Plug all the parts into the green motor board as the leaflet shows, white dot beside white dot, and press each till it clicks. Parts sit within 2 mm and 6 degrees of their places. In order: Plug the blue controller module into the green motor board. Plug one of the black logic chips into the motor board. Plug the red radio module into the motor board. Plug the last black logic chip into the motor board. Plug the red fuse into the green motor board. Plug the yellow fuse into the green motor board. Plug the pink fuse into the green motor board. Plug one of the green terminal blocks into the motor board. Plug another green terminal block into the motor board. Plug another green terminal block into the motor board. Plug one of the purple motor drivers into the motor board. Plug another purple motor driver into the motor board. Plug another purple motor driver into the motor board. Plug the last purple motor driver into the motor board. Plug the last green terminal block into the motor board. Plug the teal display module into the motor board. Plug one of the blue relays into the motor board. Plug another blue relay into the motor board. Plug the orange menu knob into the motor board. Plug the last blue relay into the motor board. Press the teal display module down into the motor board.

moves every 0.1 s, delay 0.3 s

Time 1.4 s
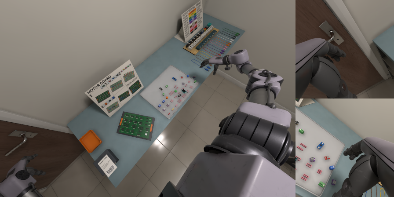C566 R620675393500600500426500568096t515488623i526605624m505606625r484606622l460602603e619598308 L347675228500600500574500433096t515512623i526395624m505394625r484394622l460398603e435639173 E452565

hold
R499501498 L502496500501501500500
R498504496499498500500 L506491499501503499500
R496508492499497500500 L515481497502507498500
R493512487498495500500 L524470497504511497500
R493514483497494499500 L535465496504515496500
R492514482497494500500 L544463497502519495500
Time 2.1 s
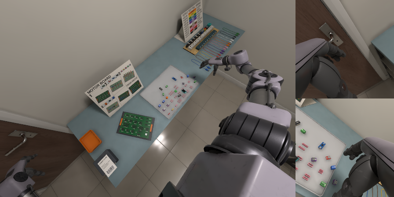C566 R620676392500600499425501566096t515488623i526605624m505606625r484606622l460602603e619598308 L349672228501600501572500430096t515512623i526395624m505394625r484394622l460398603e435639171 E452565

R492514481497493500500 L553465497500522495500
R493514481497493500500 L559468495499523495500
R493514480497494500500 L566471491497525495500
R493513479497494501500 L570474488494528494500
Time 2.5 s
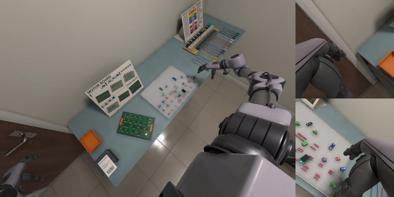C566 R616681384501600495420503560096t515488623i526605624m505606625r484606622l460602603e621598306 L365657227506600504554500416096t515512623i526395624m505394625r484394622l460398603e434637159 E452565

R493512480497494501500 L573478484492529494500
R493511481497494501500 L572482479491528495500
R495510483498495501500 L563486478491525496500
R497507488499497500500 L544492482493518496500
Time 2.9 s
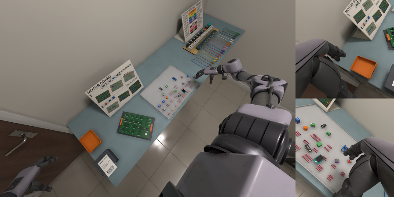C566 R613687376501600491415505552096t515488623i526605624m505606625r484606622l460602603e622599303 L393646222511599494519492402096t515512623i526395624m505394625r484394622l460398603e434632144 E452565

R498503494499499500500 L525496490496510497500
L510498496498504498500
hold
hold
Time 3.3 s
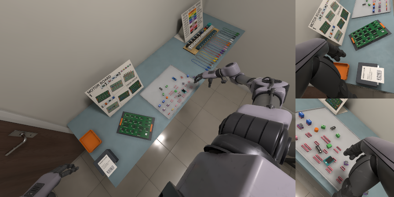C566 R611691370501599489412506546096t515488623i526605624m505606625r484606622l460602603e624599301 L416641214511597480488481403096t515512623i526395624m505394625r484394622l460398603e433626134 E452565

hold
R499500501
R498500503501501501500
R495500507503504501500
R492501512504507502500
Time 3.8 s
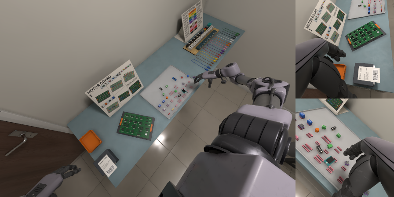C566 R611691369501599488412506546096t515488623i526605624m505606625r484606622l460602603e624599301 L417640213512597478486480403096t515512623i526395624m505394625r484394622l460398603e433626133 E452565

R489501517505510503500
R486500522507513504500
R486500524507515505500
R485499527507519506500
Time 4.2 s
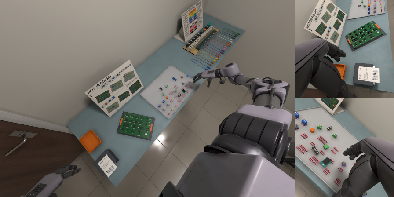C566 R609691372499600492414503551096t515488623i526605624m505606625r484606622l460602603e624600301 L417640213512597478486480403096t515512623i526395624m505394625r484394622l460398603e433626133 E452565

R485499529507522506500
R486499529507525507500
R488500528505528508500
R491501525502531509500
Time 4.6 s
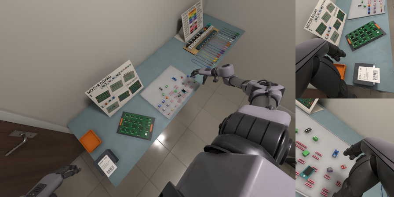C566 R603691383491600502428492569096t515488623i526605624m505606625r484606622l460602603e623603300 L417640213512597478486480403096t515512623i526395624m505394625r484394622l460398603e433626133 E452565

R493502522500533510500
R496504516497534510500
R499507511494536509500
R501508506492538510500
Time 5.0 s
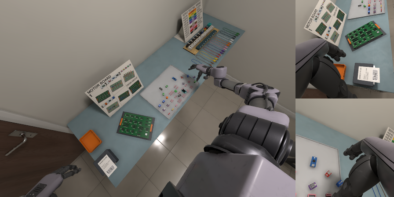C566 R598690395483597514463480591096t515488623i526605624m505606625r484606622l460602603e621607299 L417640213512597478486480403096t515512623i526395624m505394625r484394622l460398603e433626133 E452565

R502508500491539510500
R502508494491539509500
R502509487490538508500
R501509481489538507500
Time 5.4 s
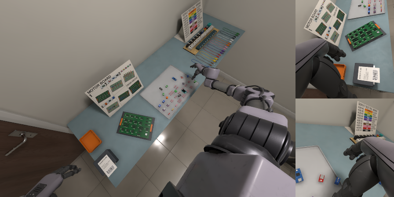C566 R597692400477596517508484598096t515488623i526605624m505606625r484606622l460602603e619611298 L417640213512597478486480403096t515512623i526395624m505394625r484394622l460398603e433626133 E452565

R500508476489537505500
R498507472489534503500
R497505468488533502500
R497502466488532501500
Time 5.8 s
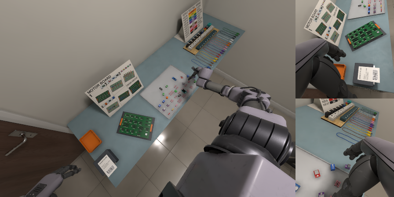C566 R598696395474595518566504575096t515488623i526605624m505606625r484606622l460602603e617614298 L417640213512597478486480403096t515512623i526395624m505394625r484394622l460398603e433626133 E452565

R497499465489530499500
R496497465490528497500
R496495467490525496500
R497492469491522495500
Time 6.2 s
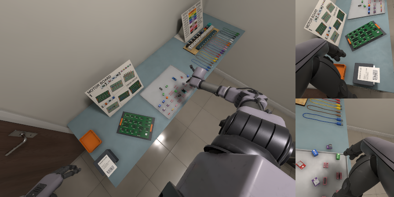C566 R597698383478596515593516533096t515488623i526605624m505606625r484606622l460602603e616615298 L417640213512597478486480403096t515512623i526395624m505394625r484394622l460398603e433626133 E452565

R498491472492519495500
R498491475493516494500
R498491479494513494500
R498491482495511495500
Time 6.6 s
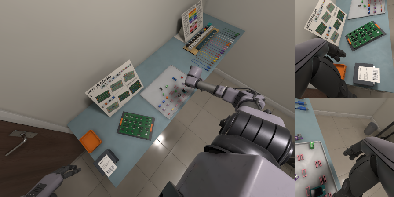C566 R596696368488599509599513495096t515488623i526605624m505606625r484606622l460602603e615616298 L417640213512597478486480403096t515512623i526395624m505394625r484394622l460398603e433626133 E452565

R499492486496508496500
R499494491497505496500
R500497494
R500499497499501499500
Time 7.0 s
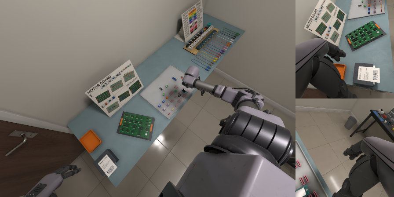C566 R595693360496600503597505475096t515488623i526605624m505606625r484606622l460602603e614617298 L417640213512597478486480403096t515512623i526395624m505394625r484394622l460398603e433626133 E452565

hold
hold
hold
B499499505
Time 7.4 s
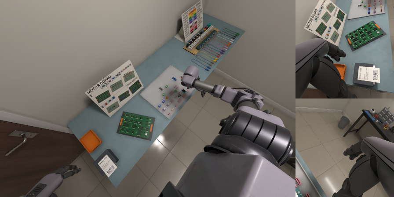C566 R595691356500600500595500469096t515488623i526605624m505606625r484606622l460602603e614617299 L417640213512597478486480403096t515512623i526395624m505394625r484394622l460398603e433626133 E452565

B496497513
B494494524
B491491535
B489488545
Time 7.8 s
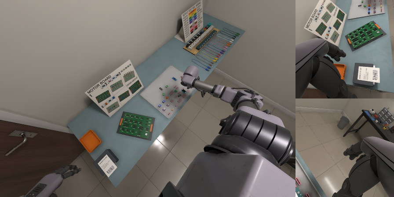C566 R595691356500600500595500469096t515488623i526605624m505606625r484606622l460602603e613617299 L417640213512597478486480403096t515512623i526395624m505394625r484394622l460398603e433626133 E452565

B486486553
B485484561
B483483569
B482481575
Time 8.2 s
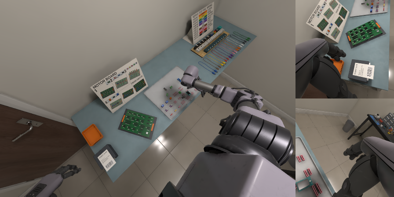C566 R593691357500600500596500471096t515488623i526605624m505606625r484606622l460602603e613617300 L418640211512597479488480403096t515512623i526395624m505394625r484394622l460398603e435626131 E452565

B481480579
B480479580
B480479580
B480478581
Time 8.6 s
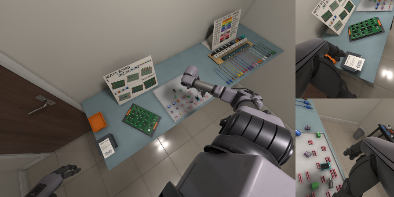C565 R594686358501600500596499471096t515488623i526605624m505606625r484606622l460602603e614613301 L420636211512597479488480403096t515512623i526395624m505394625r484394622l460398603e438621131 E452565

B481479580
B481480577
B482481573
B484483565
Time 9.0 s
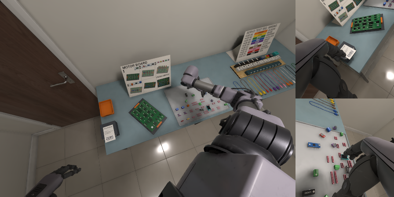C565 R595693352501600500595499469096t515488623i526605624m505606625r484606622l460602603e612620297 L417642209512597479486480403096t515512623i526395624m505394625r484394622l460398603e437627126 E452565

B485485560
B487487551
B489489543
B492492533
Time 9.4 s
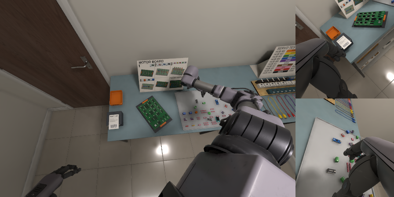C565 R594690359501600500596499472096t515488623i526605624m505606625r484606622l460602603e614617303 L421640212513597479489481403096t515512623i526395624m505394625r484394622l460398603e438625132 E452565

L500500500 B495495522
B497497511
hold
hold
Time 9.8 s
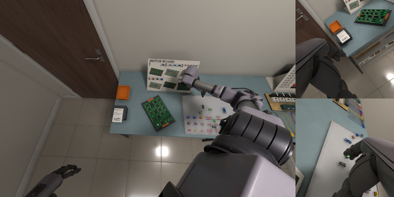C565 R595690359501600500595499470096t515488623i526605624m505606625r484606622l460602603e614617302 L419640215512597479487480403096t515512623i526395624m505394625r484394622l460398603e435625135 E452565

hold
hold
hold
E497499
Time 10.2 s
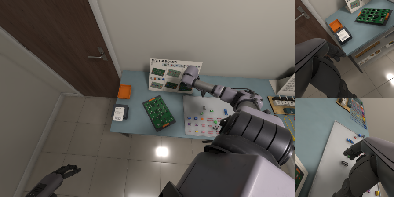C565 R596690358500600500595499469096t515488623i526605624m505606625r484606622l460602603e615617301 L418640216512597479486480403096t515512623i526395624m505394625r484394622l460398603e434625136 E452565

E480494
E456486
E437480
E438480
E458487
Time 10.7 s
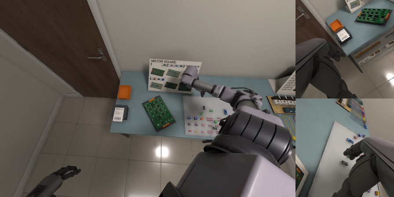C565 R595690359500600500595500469096t515488623i526605624m505606625r484606622l460602603e614617302 L418640215512597479486480403096t515512623i526395624m505394625r484394622l460398603e435625136 E451565

hold
hold
hold
hold
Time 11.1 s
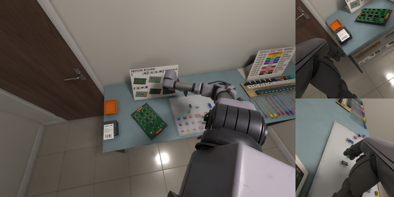C561 R567694375500600500600500493096t515488623i526605624m505606625r484606622l460602603e598620323 L428643194517597482509480402096t515512623i526395624m505394625r484394622l460398603e462629120 E438561

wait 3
Rm500490500r500497501
Rm500466493r502477499l503488505
Rm500445471r505442480l509458503
Ri500499500m500450457r504440455l513438480
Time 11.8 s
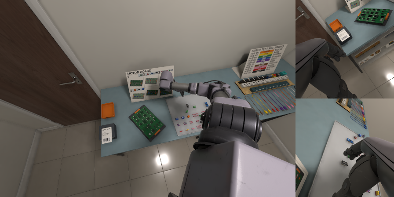C560 R561695379500600500600500497096t515488623i526605624m505606625r484606622l460602603e595621330 L431644192518597483514480403096t515512623i526395624m505394625r484394622l460398603e469630120 E436560

Rm500472461r502461449l509451456
Rl504478455
Rm500497492
Rm500500495r500500494
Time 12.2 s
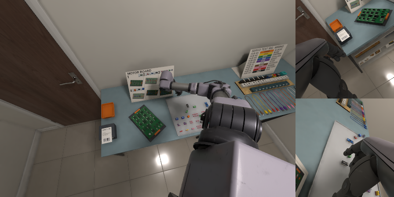C560 R561695379500600500600500497073t515488623i526604625m505547591r489544591l472547597e595621330 L431644192518597483514480403096t515512623i526395624m505394625r484394622l460398603e469630120 E436560

R502501500t500502501i499494501l500500497
R510504498t500505501i499490501
R522508496t500509501i499488501m500500499
R538514494t500511501i499489498
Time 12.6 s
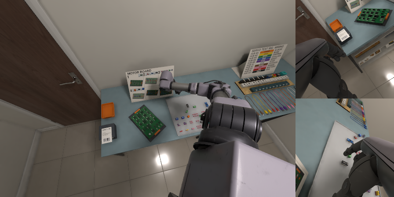C560 R561695379500600500600500497071t515488623i526604625m505543576r489540567l473538561e595621330 L431644192518597483514480403096t515512623i526395624m505394625r484394622l460398603e469630120 E436560

R551519493t500512501i499489493
R557520492i499490488
R558520491t500504497i500490487
R557521491t500506492i499491491
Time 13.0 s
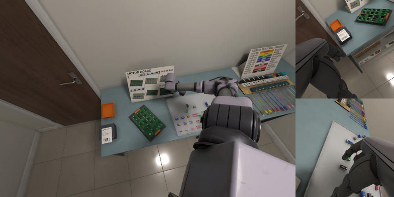C560 R573699377501600500600499497053t515498626i524589625m505544575r489540566l473538559e601615331 L431644192518597483514480403096t515512623i526395624m505394625r484394622l460398603e469629120 E436560

R559522491500501500500t500508488i499490496
R559521491t500510486i499490499
R559521491t500510490i499494499
R559522491500500500500t500510495i499495500
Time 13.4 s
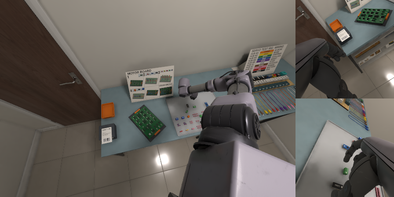C560 R598709374500600500600500497037t515508621i523575610m505544574r489540566l473538559e609603331 L431644192518597483514480403096t515512623i526395624m505394625r484394622l460398603e469629119 E436560

R558521490t500510498i500497500
R556516491t500506499
R552514492t500503500
R538514495t500501500
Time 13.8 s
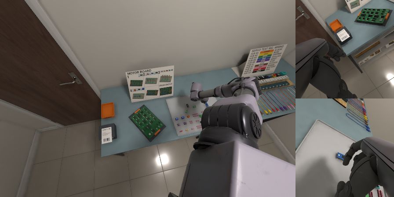C560 R623718370500600500600500496020t515520609i523567610m505544574r489540566l473538559e615605323 L431644192518597483514480403096t515512623i526395624m505394625r484394622l460398603e469629119 E436560

R523514496t500502500
R510509498t500499499i500499499
Rt500502499i500497498m500500498r500500499l500500499
Rt500501500i500501500m500500499r500501500l500500501
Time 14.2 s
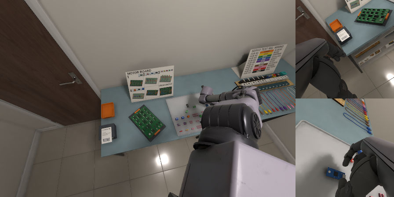C560 R642724367500600500600500496014t516525609i523565610m505544574r489540566l473538559e618611315 L431644192518597483514480403096t515512623i526395624m505394625r484394622l460398603e469630120 E436560

Ri500499500l500500501
Ri500502501m500500501r500500501l500500501
Ri500500501
R500505500500501500500t500504500i500497500
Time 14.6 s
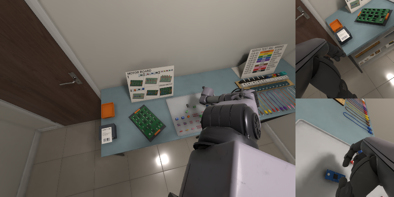C560 R644725367500600500600500497012t516527608i522564609m505544573r489540566l473538559e617614313 L431644192518597483514480403096t515512623i526395624m505394625r484394622l460398603e469630120 E436560

R500513500t500505500i500495500
R500518499500501501500
R500517500t500503500
R500511500t500498500
R500507500t500502499i500496498m500500499r500500499l500500499
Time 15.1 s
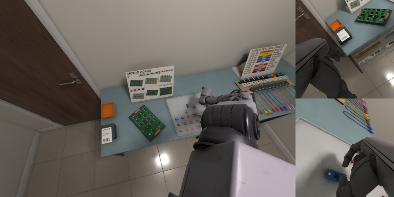C560 R644728367500600500600500496008t516529608i522562609m505544574r489540566l473538560e615618312 L431644192518597483514480403096t515512623i526395624m505394625r484394622l460398603e469630120 E436560

R500504500t499500500i500499500m500500501
R500504500t500502500i500499500m500500501
Ri500502501m500500501
hold
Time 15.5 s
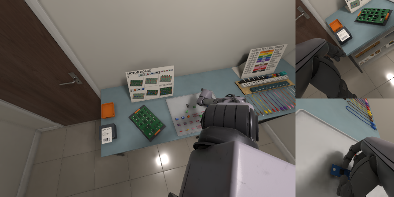C560 R644733367499600500600501495005t516531608i522559609m505544574r489540566l473538560e610625311 L431644192517597483514480403096t515512623i526395624m505394625r484394622l460398603e469630120 E436560

Ri500503502r500500501
Ri500504503
Rt500501501i500503503
Rt500504501i500498502
Rt500505500i500497501
Rt500505500i500496501
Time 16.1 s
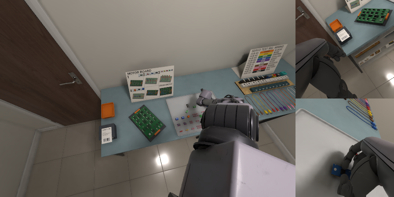C560 R644734367499600500600501495003t515533608i522558608m505544575r489540566l473538559e609626311 L431644192518597483514480403096t515512623i526395624m505394625r484394622l460398603e469630120 E436560

Rt500499500i500496501
hold
Ri500496501
Rt501504498i500499499m500500499r500500499
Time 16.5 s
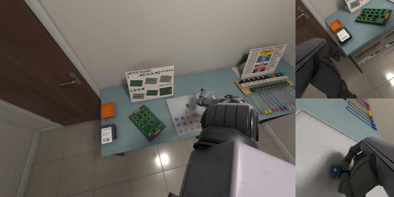C560 R644734367500600500600500495000t515536608i522555608m505544575r489540566l473538559e609626311 L431644192518597483514480403096t515512623i526395624m505394625r484394622l460398603e469630120 E436560

R498503499t502509496i500496497m500500497r500500497l500500498
Rt502513494i499492495
Ri499493496m500500497r500500497l500500497
R501498499t502511495i500493497m500500497r500500497
R501495499t502511495m500500497r500500497l500500498
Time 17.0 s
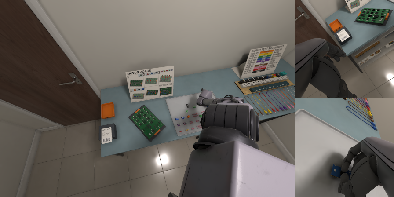C560 R644734367499600500600501495000t515536608i521551607m505544574r489540565l473538559e609626311 L431644192518597483514480403096t515512623i526395624m505394625r484394622l460398603e469630120 E436560

R501490500t502511496i499492496m500500497r500500497l500500498
R500485501t502510496i499491495m500500497r500500497l500500498
R500481501m500500497l500501498
R500481499t503511495i499490494m500500497r500501497l500501498
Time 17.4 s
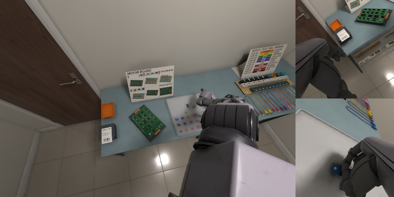C560 R644733367499600500600501495000t515541606i521549607m505544570r489540561l473538556e610625311 L431644192518597483514480403096t515512623i526395624m505394625r484394622l460398603e469630120 E436560

R497484499m500500497l500501498
Rm500500497l500501498
Rm500501498r500501499
Rt502505497i500495496m500500497r500501498l500501498
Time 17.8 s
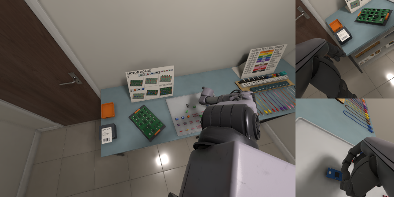C560 R644726367500600500600500495000t514541607i521549608m505544566r489540558l473538553e617615313 L431644192518597483514480403096t515512623i526395624m505394625r484394622l460398603e469629120 E436560

Rt502503498i500498498m500500498
R502501500500499500500t501497500i500504500m500499502r500499502l500499502
R503502501t500489502i501513501m500498507r500498508l501498507
R504503500500499500500t500485502i502517502m500500511r500499507l500498506
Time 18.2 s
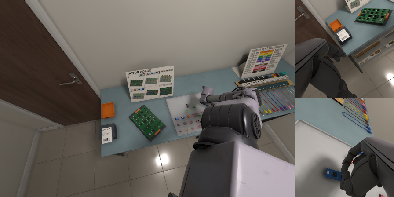C560 R643724367499600500600501495000t514542607i521549609m505544563r488542556l472539551e618612314 L431644192518597483514480403096t515512623i526395624m505394625r484394622l460398603e469630120 E436560

R503504501500499499500i501513501r500499506l500499505
R502503500500499499500t501494499m500501506r500500505l500500504
hold
Rr500500502
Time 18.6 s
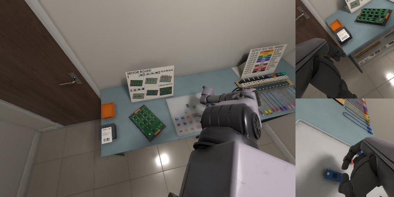C560 R644725367499600500600501496004t515533609i522560609m505542568r489540562l473538556e617613314 L431644192518597483514480403096t515512623i526395624m505394625r484394622l460398603e469630120 E436560

hold
R500502500t500502500i500498500
R501509501t500505501i500495500
R501515501
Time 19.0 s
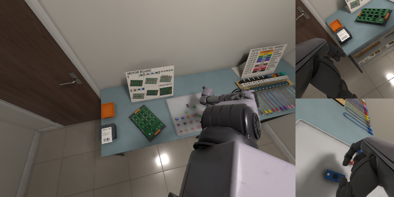C560 R644725367500600500600500497013t515527608i523566610m505543574r489540566l473538560e617615313 L431644192518597483514480403096t515512623i526395624m505394625r484394622l460398603e469630120 E436560

R500517500t500503500i500495500
R500514499t500502500
R500510500
R500506500t500499499i500498499
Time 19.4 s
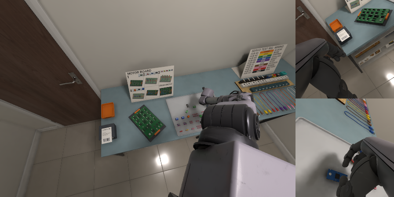C560 R645729367500600500600500497007t515530609i522562610m505543574r489540566l473538560e614620312 L431644192518597483514480403096t515512623i526395624m505394625r484394622l460398603e469630120 E436560

R500504500t500498500i500500499
R500503500t500499500
Rt500502500i500501500
Ri500500501
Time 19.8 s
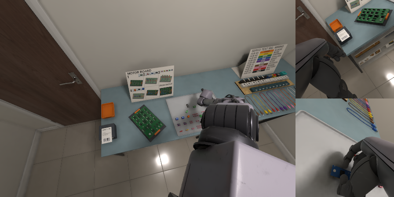C560 R645733367500600500600500497004t516532608i522559610m505543574r489540566l473538560e609626311 L431644192517597483514480403096t515512623i526395624m505394625r484394622l460398603e469630120 E436560

Rt500502501i500500501
hold
Rt501504499i500497499m500500498r500500499l500500499
Rt501508497i499493496m500500497r500500497l500500497
Rt502512495i499489494m500500497
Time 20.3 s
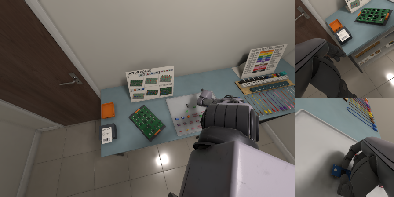C560 R645734367500600500600500497003t515533608i522559609m505543574r489540566l473538560e609627310 L431644192518597483514480403096t515512623i526395624m505394625r484394622l460398603e469630120 E436560

Rm500500497r500500497
R500499500i499490495m500500497r500500497l500500498
R500496500500500501500t501511495m500500497l500500498
R500492500i499489494m500500497r500500497l500500498
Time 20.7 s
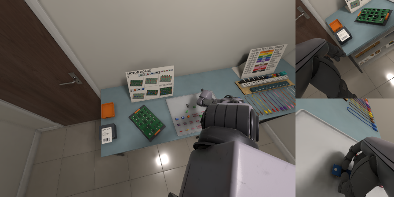C560 R645734367500600500600500497000t516536607i522557608m505543572r489540564l473538557e609627310 L431644192518597483514480403096t515512623i526395624m505394625r484394622l460398603e469630120 E436560

R501487500t501512494m500500497r500500497l500500498
R500483500
R500481500m500500497r500501497l500501498
R498481500500499500500
